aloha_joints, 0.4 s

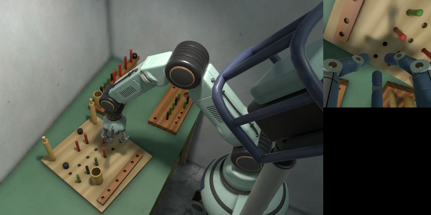R joints -5 33 104 -1 38 14, 485 39 142, -1 -1 -100, 99 -15 -1, 28, tips 0 -22 147, 19 11 147, -19 11 147. Torso joints 308. Camera 98 601 1207, 21 -58 -78, -90 -42 7
[-0.081, 0.578, 1.822, -0.023, 0.656, 0.246, 0.20, 0.000, -0.022, 0.147, 0.019, 0.011, 0.147, -0.019, 0.011, 0.147, 0.308]

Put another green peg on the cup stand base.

[-0.222, 0.703, 1.629, -0.033, 0.720, 0.428, 0.20, 0.000, -0.022, 0.147, 0.019, 0.011, 0.147, -0.019, 0.011, 0.147, 0.308]
